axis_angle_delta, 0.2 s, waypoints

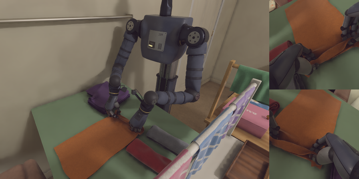R 455 -23 830, -29 27 -92, 95 -7 -32, 6, tips 15 37 125, 22 58 126, 4 57 125, -13 56 121, -28 57 109. L 443 118 830, -35 -22 -91, -94 7 34, 4, tips 16 -41 123, 21 -59 125, 4 -60 125, -13 -56 121, -28 -58 109. Base. Camera 909 485 1441, -66 -54 -53, -65 76 3

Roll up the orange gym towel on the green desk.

right position: 0.3 0.0 0.0; rotation: -0.06 -1.00 0.00 6.3; gripper: 1.3; thumb: -0.1 -0.4 -0.1; index: -0.1 0.4 -0.2; middle: 0.0 0.5 0.0; ring: 0.0 0.4 0.0; little: 0.0 0.6 0.0
left position: 0.5 0.0 0.0; rotation: -0.04 -1.00 0.00 5.4; gripper: 0.8; thumb: -0.1 0.5 0.1; index: -0.1 -0.1 0.0; middle: 0.0 -0.2 0.0; ring: 0.0 -0.5 0.1; little: 0.0 -0.5 0.0
base: 0.0 0.0 0.0
